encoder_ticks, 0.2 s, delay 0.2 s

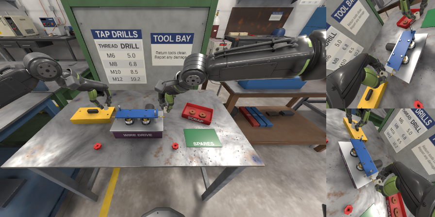R joints 129 26 -117 107 95 -46 47, 476 -12 1011, 0 0 -100, 82 58 0, 12, tips 15 31 124, 23 59 126, 6 58 125, -10 41 57, -22 42 51. L joints 101 65 -83 104 95 -68 6, 494 261 1014, 0 0 -100, -82 57 -1, 12, tips 15 -31 124, 24 -58 126, 6 -57 126, -10 -42 57, -22 -41 51. Torso joints 339. Base. Head 0 40. Camera 107 1 1318, 77 0 -64, 0 -100 0
3514,2345,718,3260,3128,1529,2578,12,15,31,124,23,59,126,6,58,125,-10,41,57,-22,42,51,3196,2792,1108,3232,3133,1270,2111,12,15,-31,124,24,-58,126,6,-57,126,-10,-42,57,-22,-41,51,339,0,0,2048,2048,2503

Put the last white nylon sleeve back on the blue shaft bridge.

3507,2254,748,3187,3152,1513,2598,0,16,44,120,22,53,123,6,51,123,-10,43,56,-21,41,52,3209,2698,1104,3195,3106,1267,2173,0,16,-45,120,23,-50,123,6,-50,122,-11,-42,56,-21,-41,51,340,0,0,2048,2048,2503
